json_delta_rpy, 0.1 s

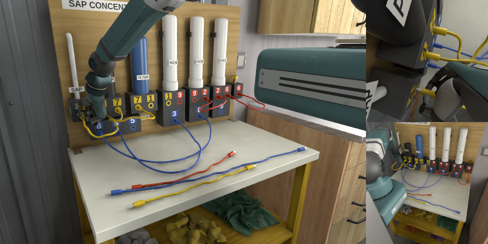R 731 382 146, 52 68 -51, -7 -56 -82, 0, tips 15 36 105, 18 58 107, 7 45 63. Camera -136 478 404, 82 -48 -32, -51 -86 1

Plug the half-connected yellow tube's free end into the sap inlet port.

{"arm": {"position": {"x": 0.7, "y": -0.6, "z": -0.5}, "rotation": {"roll": 0.0, "pitch": 0.1, "yaw": -0.1}}}
